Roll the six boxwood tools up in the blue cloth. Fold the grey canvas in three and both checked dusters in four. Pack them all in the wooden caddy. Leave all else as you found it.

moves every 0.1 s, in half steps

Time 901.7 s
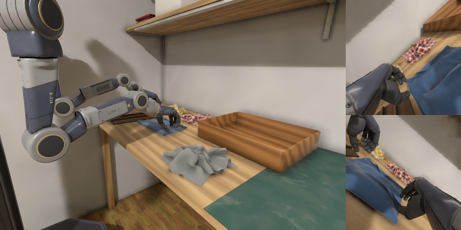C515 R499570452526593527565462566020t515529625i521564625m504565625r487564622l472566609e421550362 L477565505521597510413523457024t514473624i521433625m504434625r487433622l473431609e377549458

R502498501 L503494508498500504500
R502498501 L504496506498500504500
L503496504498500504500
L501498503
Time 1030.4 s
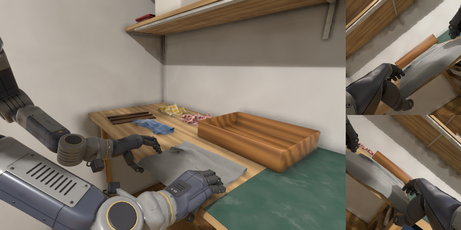C515 R521580345546577544555436554073t515503624i521591625m504590625r487591622l472593608e417525314 L484579391554577534435564459069t515495624i521411625m504411625r487411622l472409608e373535398

L505498503
hold
hold
hold
R499496497t501504500i500496500m500499500r500498500l500498501
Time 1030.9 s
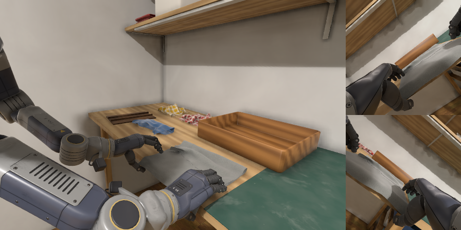C515 R522580345546577544555436554073t515503624i521591625m504590625r487591622l472593608e417526314 L485579391555577534435564459069t515495624i521411625m504411625r487411622l472409608e373535398

R497494496t501509500i500494500m500498500r500495500l500496501 Lt500498500i500501500r500503500l500503501
R495494496t500504500i500497500m500499500 L497498496t500493500i500503500m500501500r500506500l500506501
R496496494t500510500i500494500m500496500r500492500l500494500 L495496496t500495500i500504500m500503500r500503500l500505501
R498496495t500501500i500497500r500497500l500497500 L495494496i500504500m500505500r500503500
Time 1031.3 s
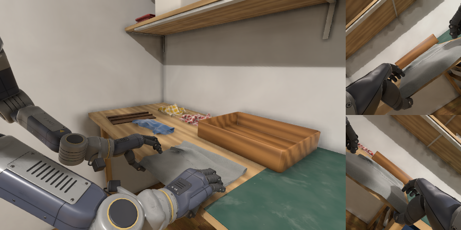C515 R521579345546577544555436554063t515509624i521586625m504589625r487586622l472587609e417525314 L485579391555577534435564459062t515490624i521414625m504412625r487415622l472414610e373535398

R497494496t500504500i500495500m500495500r500495500l500496500 L495494496t500497500i500502500m500501500r500503500l500502500
R495494496t500499500m500495500 L495494497t501487499i500506500m500502500r500504500l500503500
R494494495i500495500m500495500r500495500l500495500 L495494497t500495500m500505500r500505500l500504500
R495496496m500495500 L495494496i500505500m500505500l500503500
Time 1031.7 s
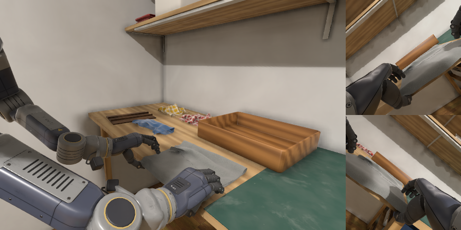C515 R520578344546577544555436553055t515512624i521581625m504582625r487581622l472583609e416524314 L484578391555577534435564459049t516482624i521420625m504416625r487419622l472418610e372534399

R496496494i500495500m500495500r500495500l500495500 L495494496t499500501i500505500m500505500r500505500l500503500
R496496494m500495500 L495496496m500505500l500503500
R495496496i500496500m500495500r500495500l500495500 L495496496t500496500i500505500m500505500r500505500l500503500
R497496496499500502500i500496500m500495500 L495496496499500502500t500496500i500504500m500505500r500504500l500503500
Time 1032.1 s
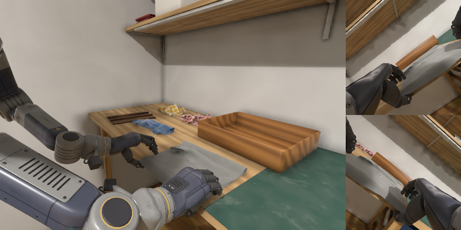C515 R519577344546577544555436554050t515511624i521576625m504576625r487576622l472578609e415524314 L483577390555577534435564459043t515482625i521425625m504423625r487424622l472421610e372534399

R498498495498500504500t500504500i500499500m501500500r500496500l500496500 L497498496498500504500t500495500i500505500m500505500r500506500l500503500
R498500495496500505500t500514499i500495500m500498500r500497500l500497500 L497498496497500505500t500496500i500504500m500505500l500503500
R498500495495500506500t500508500m500496500r500494500l500495500 L497498496497500507500t500496500i500505500m500505500r500506500l500504500
R499500497494500508500t500511500l500495500 L499500497496500509500t500496500i500504500m500505500l500504500
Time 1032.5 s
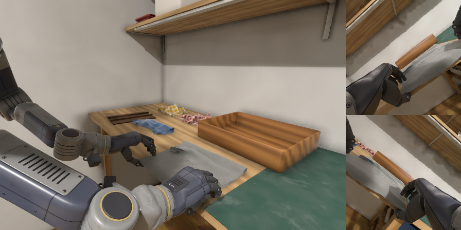C515 R519577343544580542557439555036t515520624i521571625m504573625r487571622l472573609e415523315 L482577390551580532433561458032t515477625i521430625m504429625r487430622l472425610e371534399

R498500499491500509500i500497500m500496500r500494500l500495500 L499500497492500512500t500496500i500505500m500505500r500505500l500504500
R498500499490500511500t500504500i500497500m500496500l500496500 L499500497491500514500t500495500i500504500m500505500l500505500
R497500496489500513500t500504500i500497500m500496500r500495500l500495500 L497500496491500514500t500495499m500501500r500505500l500508500
R498500495491500509500t500504500i500497500m500496500l500496500 L497500496495500511500t501487496i500507498m500503499r500505500l500508500
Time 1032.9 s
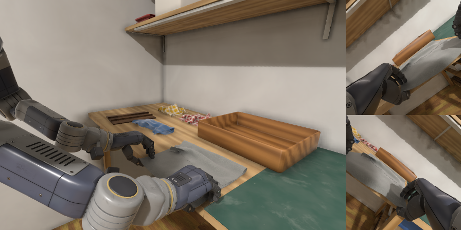C515 R518578343537586536562449560027t515526624i521567625m504567625r487565622l472567609e415521318 L482577389543586527427551454022t515472624i521435625m504434625r487436622l472432610e372533400

R498498495496500505500t500508500i500493500m500496500r500495500l500495500 L495498496497500505500t500496500i500505500m500505500r500505500
R494496495501500498500t500504500i500497500m500495500l500496500 L494496495501500498500m500505500l501504500
R493496492505500494500t500504500i500496500m500495500r500494500l500495500 L494496495505500494500t499502502i500502501m500504500r500506500l501506500
R493496492510500489500t500504500i500496500m500495500r500494500l500495500 L492496494508500488500t500498501i500505500m500505500r500506500l500506500
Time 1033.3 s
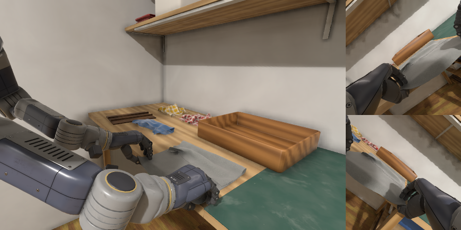C515 R517577342537586536562449560016t515532624i521562625m504562625r487559622l472561609e414521317 L481577389543586527427551454013t515467624i521440625m504438625r487441622l473439610e371533400

R495496493513500486500m500495500r500494500l500495500e495506488 L492494494511500483500t500496500i500505500m500505500r500506500l500506499
R495494493515500487500t499504500i500496500m500495500r500494499l500495500e502500501 L494494495511500483500t500495500i500506500m500505500r500506500l500506499
R495494493513500486500t499504500i500496500m500495500r500494499l500495500e505500504 L495494496510500485500t500495500i500505500m500505500r500506500l500506500
R497494496t500504500i500496500m500495500r500494500l500495500 L497494496t500495500i500506500m500505500r500506499
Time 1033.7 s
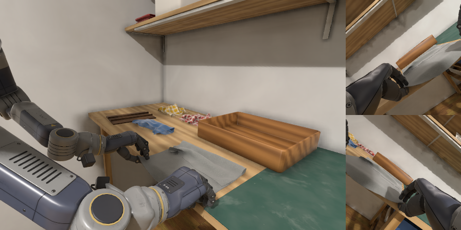C515 R517576341545578544556437554006t515537624i521557625m504557625r487551621l472555609e414521316 L480576388553578534434563459002t515462625i521446626m504444625r487449622l472447609e370533400

R499494497504500497500t500505500i500496500m500495500l500495500 L498494495502500496500t500495500i500506499m500505500l500504500
Rt500505500i500495500m500495500l500496500 L499494497t500493500i500506499m500506500
R499496497500500500500t500505500i500495500m500495500 Lt500492499m500506500
Rt500506500i500494500m500495500 Lt500492497i499506498m500502499
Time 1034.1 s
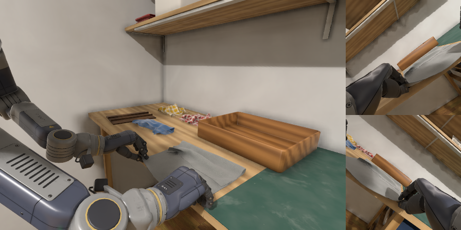C515 R517575341546576545555435553000t515540625i521554626m504552626r487548622l472550609e414521316 L480575388555577534435564459000t515461626i522448626m504450626r487453621l472451609e370533400

Rt500507499i500493498m500495499 Lt502480492i498512495m501505497
Rt500509497i499494498m500497498 Lt503469487i497517493m501507496
Rt502521492i498488495m501494496 Lt504466485i497519492m501508496
Rt503532486i498484493m501491495
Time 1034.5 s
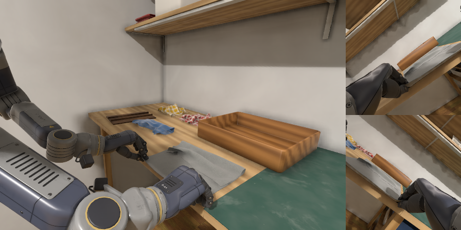C515 R517574341546576545555436553000t515539626i521551626m504549626r487547622l472549609e414521316 L480575388554577534435564459000t514459625i523450626m504450626r487453621l472451609e370533400

Rt504535485i498483493 L499498497m501509495
hold
hold
Rm501492496
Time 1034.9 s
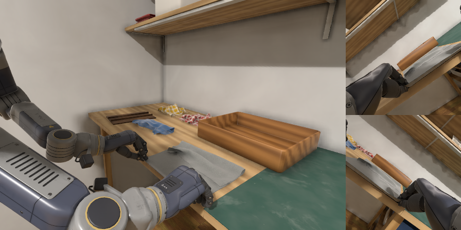C515 R516574341546577545555436553000t515543625i525549625m503548625r487547622l472549609e414521316 L480575388554577534435564459000t514458625i522451625m504450626r487453621l472451609e370533400

hold
R501494498 L500494500
R503486499499500502500 L499486502499500502500
R504478500496500503500 L501478503498500504500e492498498
R506474501496500503500 L503474504497500505500
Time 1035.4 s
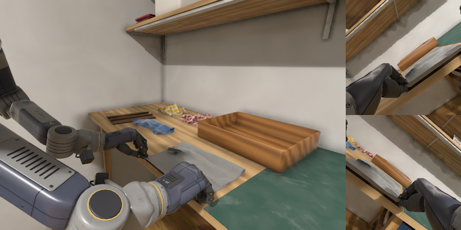C515 R517573341545577544555437554000t515543625i525549625m503547625r487547622l472549609e413520317 L480573388554577534435563459000t514458625i522451625m504450626r487453621l472451609e369532400

R507470503495500506500 L504472506497500507500
R510468507491498509500 L509468509496500509500
R514466509488498510500 L513468511492500512500
R516466512488500512500 L515468514489500517500
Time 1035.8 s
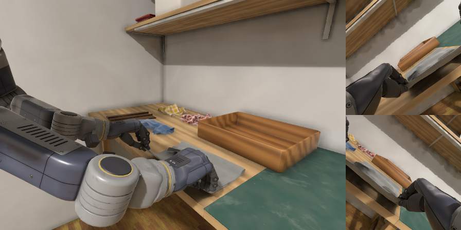C515 R519566343540583540559444558000t515543625i525549625m503547625r487547622l472549609e414517320 L482566390548583530430556456000t514458625i522451625m504450626r487453621l472451609e369532400

R520466514487500514500 L517468515489500517500
R522470515486500515500 L519470516489500517500
R522474515484500514500 L521474517489500517500
R523474516484500514500 L523476518491500518500
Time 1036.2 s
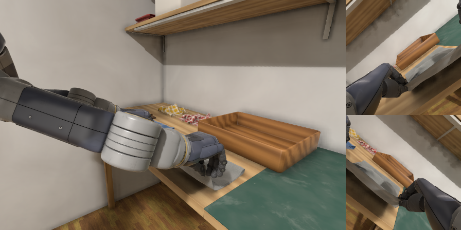C515 R523560347530590530564457564000t515543625i525549625m503547625r487547622l472549609e420511329 L486560394536591522424543452000t514457625i523451625m504449626r487453621l472451609e375532402

R525476517486500515500 L523478518491500518500
R527480518486500515500e550452544 L524482519489500519500
R528484520485498513500e550450540 L526484519489500517500
R528486520485498513500 L525488521489500517500
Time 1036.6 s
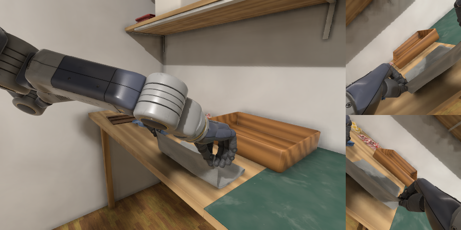C515 R528556351519596520568472568000t514544625i525549625m503548625r487547622l472549609e430500339 L491557398524596515419528449000t514457625i523450626m504449626r487453621l472451609e386530407

R528490520487500514500 L525492521489500517500
R528494520487500514500 L525494521490500515500
R528496520487498514500 L525496521492500516500
R528496520488498512500 L525498521492500516500
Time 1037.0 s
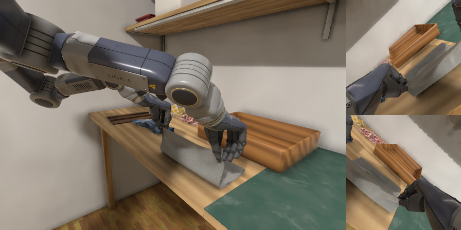C515 R533555355510599511569485571000t514544625i525550625m503548625r487547622l472549609e440492344 L495556402513599508416515448000t514457625i523450626m504449626r487453621l472451609e396525412

R526500519488500512500 L525500521490500515500
R525502521488500510500i494484493e542476509 L525502521491500514500
R526506519488500510500 L523506520493500514500
R524508519488500510500t504530486 L522510519493498514500
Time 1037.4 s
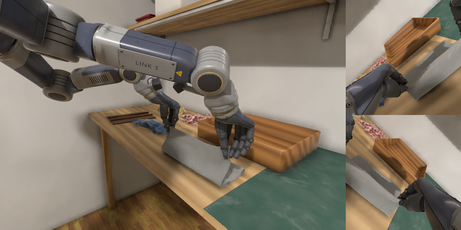C515 R539555361500600500570500572000t514544625i524550626m503548626r487547622l472549609e449487346 L501557407500600500415500447000t514457625i523450626m504449626r487453621l472451609e404520415

R523512518488498510500 L523512518492498512500
R523514518489498508500 L521514517492500512500
R522516515491500509500 L520516519494500513500
R520520514491500509500 L518518518494500513500
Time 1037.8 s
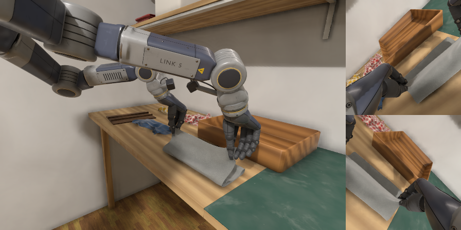C515 R544559365492599492569511572000t514545625i523551626m503548626r487547622l472549609e457487346 L506560410491599494416489447000t514457625i523450626m504449626r487453621l472451609e412516416

R516522512491498509500 L514518516495500511500
R514522511491498509500 L514520513495500511500
R513522511492500507500 L512520512495500511500
R509522509492500507500 L508522511496500509500
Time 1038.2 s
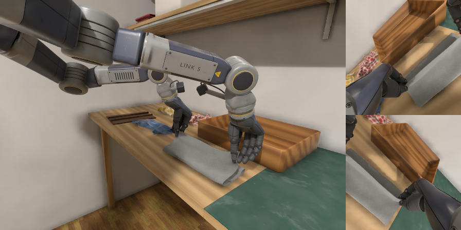C515 R548563368486598485567521571000t514545625i523551626m503548626r487547622l472549609e465490344 L509564413482598489417479448000t514457625i523450626m504449626r487453621l472451609e418514415

R507522508493500505500e530508493 L506522510496498509500e521490497
R506524505493498505500 L505522507496498509500e521488497
R505522504495498506500 L504520506497500507500
R502520501496500505500 L502518505497500505500
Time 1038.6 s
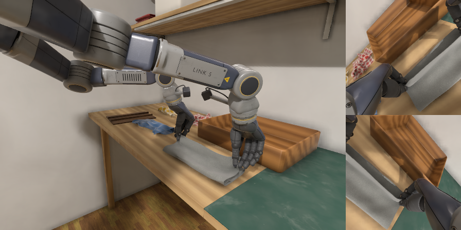C515 R549568370481596480565528570000t514545625i523551626m503548626r487547622l472549609e471491343 L511569415476596485419472449000t514457625i523450626m504449626r487453621l472451609e422512414

R500514500 L500512504
hold
L497502501
hold
hold
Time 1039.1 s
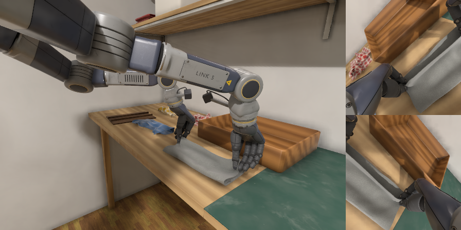C515 R550570370480596479566529570000t514545625i523551626m503548626r487547622l472549609e472493342 L511570415476596484419471449000t514457625i523450626m504449626r487453621l472451609e423512413

R503502499503500499500t504526488i496485493m502493496r500501500l500501500 L499502502504500497500t504474488i497516493m500509495r500499500l500499500
R507504503506500496500t503512494i498496498m502500498r500505500l499505500 L503502504505500494500t503487494i498505498m500502497r500495501l499495501
R508504506508500493500t502496499i498506501m501508500r500510500l500509500 L505502504506500492500t502503499i499496499m500495499r500493500l500491501
R508502506510500489500t501497500i498501500m501504500r500504500l500504500 L504502506507500490500t502504500i501497500m500498500l500495500
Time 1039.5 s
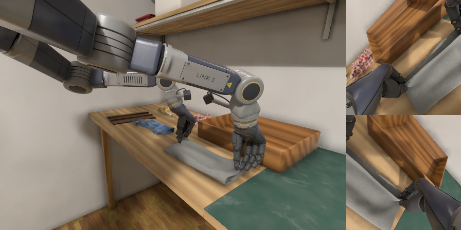C515 R551570371483597482566524571000t515545624i523554627m504551625r487552622l472554609e472493342 L512571416479597487418476449000t513457624i521448626m504447625r487449622l471446610e422513413

R506502505512500490500t501487500i498510499m500511500r500509500l501509500 L505502507508498488500t502513500i500489499m500490500r501493499l500491500
R504500506511500492500t500481500i497515498m500514499r500511500l500511500 L505500504508498488500t502517500i500484499m500487500r501489500l500490499
R504500506512500490500t500484500i498516499m500512500 L506500501508500488500t501513500i500487499m500489500r500488501
R504500506512500490500t500493500i499505499m500506500r500507500l500507500 L507498503509498486500t500505500i500495500m500495500l501493500
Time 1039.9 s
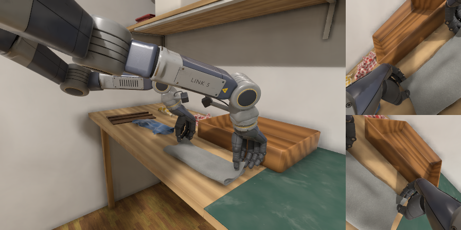C515 R553571373491599490568513572024t515528624i520568625m504565625r487564622l472565609e470494342 L514571418488599493416486447024t516473624i521433625m504435625r488437621l472435609e419516413

R506498505512502490500i501498500e493500501 L506498505509498486500
R506498505512502488500t500499500i501500500m500503500r500505500l500505500e495498502 L508498506509498486500t500502500i500499501m500497500r500495500l501494500
R508498506513502486500l500504500 L510498507510498485500l500496500
R510498507513502486500i500502500 L510498507511498483500i500498500
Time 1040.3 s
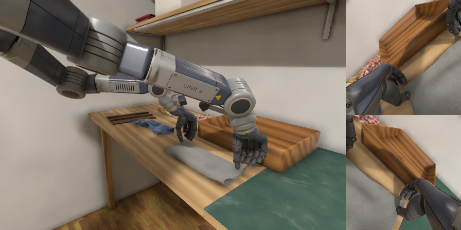C515 R555571375499600500569501572028t515526624i521569625m504568625r487569622l472571609e468494343 L517571420499600500416499445028t515475624i521432626m504432625r487431622l473429609e416518413

R509496504513504486500 L508496506510498485500t500501500r500499500
R507492503512502488500t500499500 L508492506509498486500
R500484500508500493500 L501484503507500490500e492500503
R494476499504500495500 L496476500505502494500e491494509
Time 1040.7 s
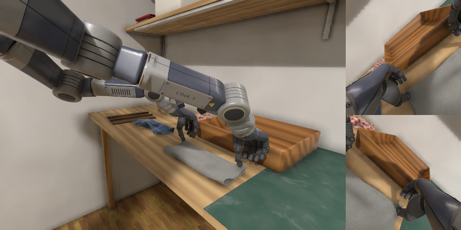C515 R557570377507599507570490571030t515525624i521569625m504569625r487570622l472572609e465496343 L519570422508600505417510444030t515475624i521431625m504431626r487430622l472428609e413520412

R488464497504500497500 L494464499
R487458496504500497500 L490458497501504498500
R489460495e486478506 L491460496501504498500
R491468496e493478505 L495468497501502498500
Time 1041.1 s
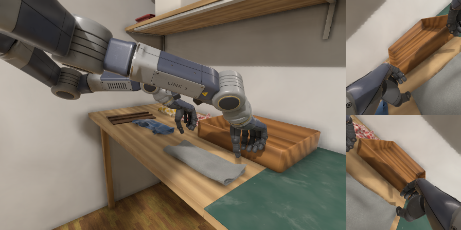C515 R555562377510599510570486570030t515524624i521569625m504569625r487570622l472572609e460492344 L517562422511599507417513447030t515476624i521431625m504431626r487430622l472428609e410518415

R495484496500500500500e496488503 L496482498
L499494497
R499500497
R499498497
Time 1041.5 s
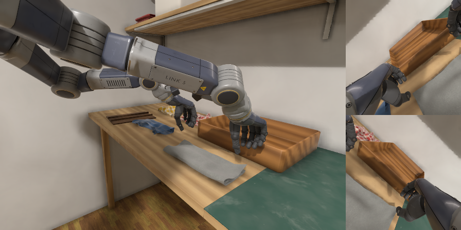C515 R555559376510599510570486570030t515524624i521569625m504569625r487570622l472572609e460491345 L517559422512599507416514447030t515476624i521431625m504431626r487430622l472428609e410518415

R498496499t500495500i500505500m500505500r500504500l500505500 L500496496502502501500t500504500i500496500m500496500r500496500l500496500
R495490502500496500500t500488500i500512500m500512500r500511500l501509500 L506490492499508502500t500511500i500489500m500489500r500490500l500490500
R490482506499490502500i500511500l501509500 L514482485499514502500
R490474511496484503500l500507500 L520474481499520502500l500493500
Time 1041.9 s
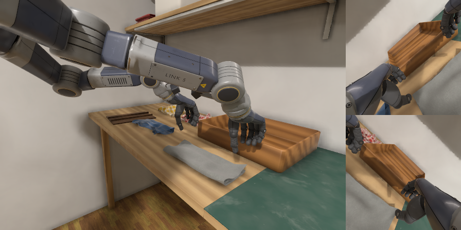C515 R553557377509599510567487573049t515515624i521579625m504579625r487579622l473580609e459490345 L518557420511599506413513452047t515484624i521422625m504422626r487422622l472420610e412516416

R489470514496482503500 L522470477498524504500
R487468514496482503500 L522468477497526505500r500499500
R485470513496482505500 L522468477498524504500
R488476510496486503500 L519474480498520504500
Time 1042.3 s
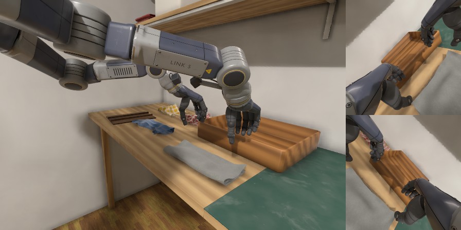C515 R551551381505600507557491582054t515512624i521581625m504581625r487581622l473583609e461486346 L523551416509600503406509469052t515486624i521420625m504420626r487420622l472417610e416510418

R492482507497490501500 L514480485499516502500
R496488503499494502500 L508488493e512484503
R498494499 L502496496500502500500
hold
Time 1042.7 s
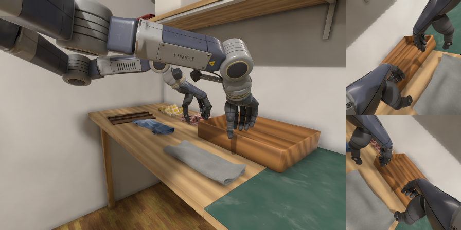C515 R550548382504600506553493585054t515512624i521581625m504581625r487581622l473583609e462485346 L526548414508600502403508476052t515487624i521420625m504420626r487420622l472417610e419507418

hold
hold
B503504500
B507512500
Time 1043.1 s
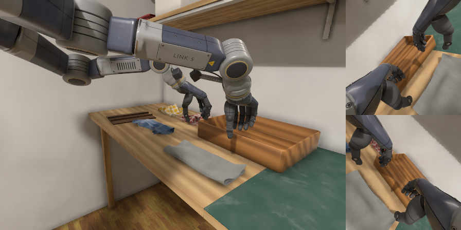C515 R550548383504600507553492584054t515512624i521581625m504581625r487581622l473583609e461485346 L526548415508600502403508476052t515487624i521420625m504420626r487420622l472417610e418507419

B513521500
B518530500
B523537500
B527543499
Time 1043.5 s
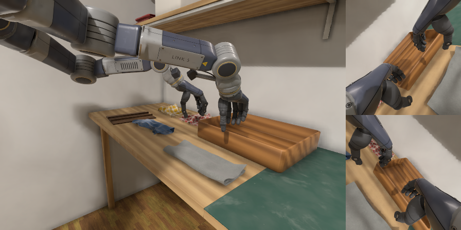C515 R549548397504600507553492584054t515512624i521581625m504581625r487581622l473583609e461485361 L525549429508600502403508476052t515487624i521420625m504420626r487420622l472417610e417507433

B530548499
B533552499
B534555500
B535556500
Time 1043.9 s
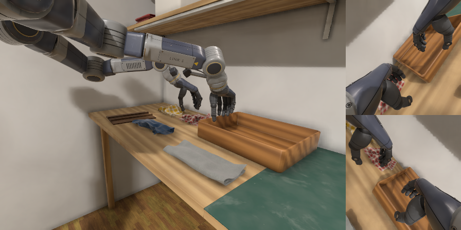C515 R547549427504600506553493584054t515512624i521581625m504581625r487581622l473583609e459485387 L523549459508600502403508476052t515487624i521420625m504420626r487420622l472417610e416507460

B535556499
B535556499
B533553500
B531549500
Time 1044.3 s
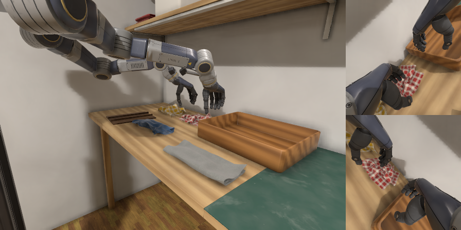C515 R545549456504600506553493584054t515512624i521581625m504581625r487581622l473583609e456485416 L521549487508600502403508476052t515487624i521420625m504420626r487420622l472417610e414507489

B528544500
B524538499
B519531499
B514523500
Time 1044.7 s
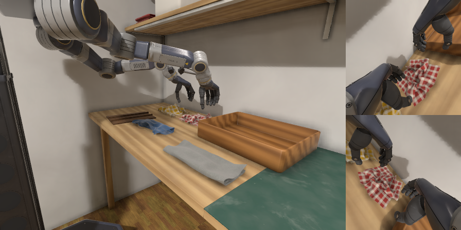C515 R544549474504600506553493584054t515512624i521581625m504581625r487581622l473583609e455485436 L520549506508600501403508476052t515487624i521420625m504420626r487420622l472417610e413507509

B509515500
hold
hold
hold
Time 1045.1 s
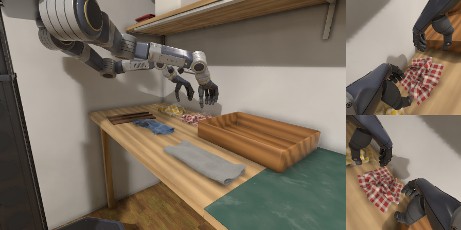C515 R543548476504600506553492584054t515512624i521581625m504581625r487581622l473583609e455485441 L519548508508600502403508476052t515487624i521420625m504420626r487420622l472417610e412507514

hold
hold
hold
hold
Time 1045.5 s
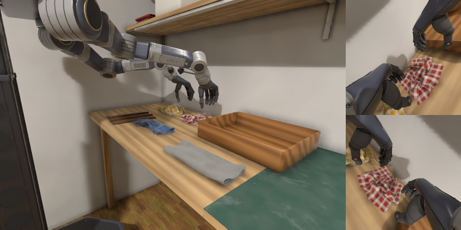C515 R543548476504600506553493584054t515512624i521581625m504581625r487581622l473583609e455485440 L519549508508600502403508476052t515487624i521420625m504420626r487420622l472417610e412507513

hold
hold
R500520504503498499500t500499500i500501500m500501500r500502500l500502500 L500520504501498498500t500503500i500497500m500497500r500497500l500497500
R501544512504494497500 L501542512502494496500
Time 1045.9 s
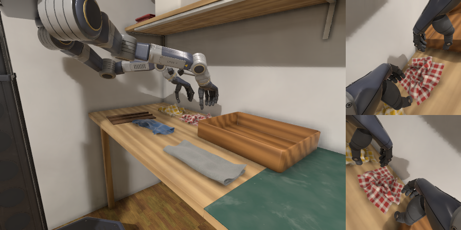C515 R543552477504600507552491585055t515512624i521581625m504582625r487582622l473584609e455486440 L519552509509600502404509475054t515488624i521419625m504418626r487418622l472415610e412508513

R501560516504492497500l500501500 L501558516502492496500
R502564519505492498500e523534489 L501564516502492496500
R504560515505494498500e526530488 L503560512502494496500
R503550512504494497500e521528488 L505550509501496498500
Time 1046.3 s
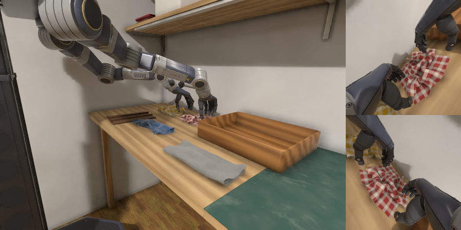C515 R544565482505599510547488587055t515512624i521582625m504582625r487583622l473585609e459494438 L520565513511599503405511470057t515489624i521417625m504417626r487417622l472414610e411514510

R501540507 L506538505501496498500
R502530505 L505530503
R503524504 L505524503
R502520501 L506520501
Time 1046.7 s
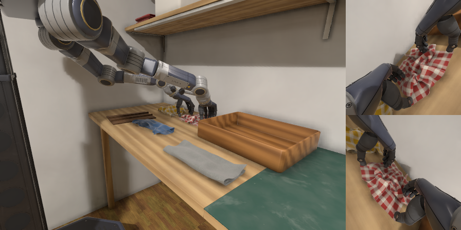C515 R545572483506599511546488588055t515512624i521582625m504582625r487583622l473585609e462498436 L522572514511599504406512469057t515489624i521417625m504417626r487417622l472414610e413517507

R502516501 L504516500
R502510501 L503512499
R501506498
hold
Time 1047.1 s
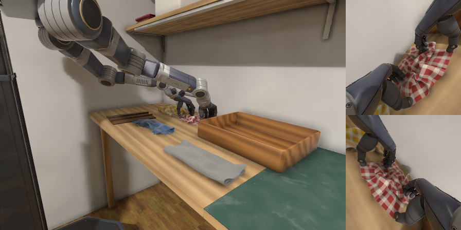C515 R545574484506599511546488588056t515511624i521582625m504582625r487583622l473585609e463499435 L523574514511599504406512469058t515490624i521417625m504417626r487417622l472414610e414517506

hold
R497502496499500502500t500498500i500503500m500503500r501502500l500502500 L498500499498500504500t500503500i500497500m500497500r500497500l500498500
R496502494497500501500t499496500i500504500m500504500r501504500l500504500 L494500499497500505500t500504500i500496500m500496500r500496500l500497500
R497502492497500501500t499494500i500505500m500504500r500504500l501502500 L491500500500500504500t500507500i500495500m500495500r500495500l500496499
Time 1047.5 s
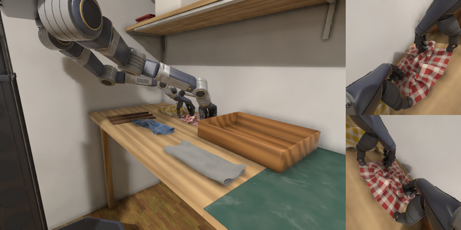C515 R545574483505599509547489588059t515511624i521585625m504585625r488586622l472588609e463499435 L522574514509600503405509469062t515492624i521414625m504414626r487414622l472411609e414517506

R495502491t499493500i500503500l500502500 L490498502i500497500m500497500
R495502491t500490500i500504500m500504500r500504500l500504499 L491498500499500502500t500508500i500495500m500495500r500495500l501496499e497494505
R495502491499500502500i500502500m500503500r500503500l499503499 L492498498i500497500m500497500e497494505
R495502491t500490500i500505500m500505500r500505500l500504498 L492498498t500507500i500495500m500495500r500495500l500493497
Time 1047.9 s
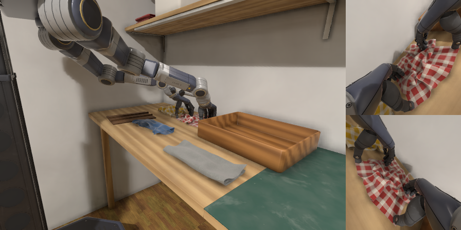C515 R545574482504600508547491588071t515503624i521589625m504589625r487590622l473590609e463499436 L520574515507600503405508469075t515500624i521409625m504409626r487409622l473408608e413516508

R498502490t500492500 L490500497t500503500i500496500m500496500r500496500
R495502491498500499500t501491499i500505500m500505500r500505500l499506498 L489500499t500503500i500495500m500495500r500495500l499495498
R495502491t501492499i500505500m500505500r500505500l499506498 L491498500499500502500t500502500i500495500m500495500r500495500l500498499
R495500491t501493499m500505500r500505500l499507497 L491498500t500504500i500495500m500495500r500495500l500497499
